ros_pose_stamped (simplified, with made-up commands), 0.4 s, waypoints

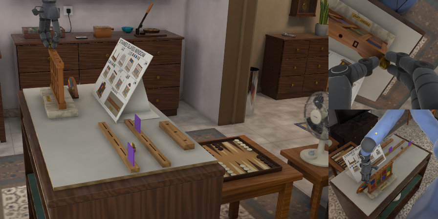R 558 112 262, 0 -1 -100, -45 89 0, 13, tips 0 -19 176, 15 13 177, -15 19 178. Base. Camera 349 -1748 610, 36 87 -34, 93 -37 4
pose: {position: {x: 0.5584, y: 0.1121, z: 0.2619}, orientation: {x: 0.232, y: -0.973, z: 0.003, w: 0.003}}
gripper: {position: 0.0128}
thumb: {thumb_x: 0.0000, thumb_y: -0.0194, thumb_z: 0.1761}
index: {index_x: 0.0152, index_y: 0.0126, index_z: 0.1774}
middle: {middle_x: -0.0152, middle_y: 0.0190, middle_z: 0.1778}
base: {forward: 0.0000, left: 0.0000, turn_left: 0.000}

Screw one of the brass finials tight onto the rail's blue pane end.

pose: {position: {x: 0.5602, y: 0.1146, z: 0.2628}, orientation: {x: -0.148, y: -0.989, z: 0.000, w: 0.001}}
gripper: {position: 0.0000}
thumb: {thumb_x: 0.0000, thumb_y: -0.0109, thumb_z: 0.1730}
index: {index_x: 0.0152, index_y: 0.0064, index_z: 0.1751}
middle: {middle_x: -0.0152, middle_y: 0.0100, middle_z: 0.1746}
base: {forward: 0.0001, left: 0.0007, turn_left: 0.000}
